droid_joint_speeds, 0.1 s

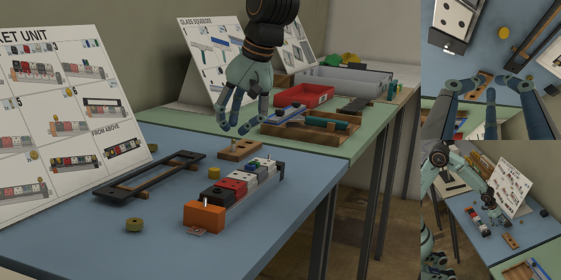R joints 27 19 113 15 22 -38, 445 -226 890, 28 -11 -95, 96 1 28, 19, tips 0 -19 147, 15 9 146, -14 9 146. Torso joints 220. Base. Camera 28 750 1145, 42 -87 -26, -89 -45 6

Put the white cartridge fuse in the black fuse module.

[0.15, 0.76, -1.37, -0.40, 1.45, 0.15, 0.84, 0.000, 0.000, 0.000, 0.000, 0.000, 0.000, 0.000, 0.000, 0.000, 0.000, 0.000, 0.000, 0.00]
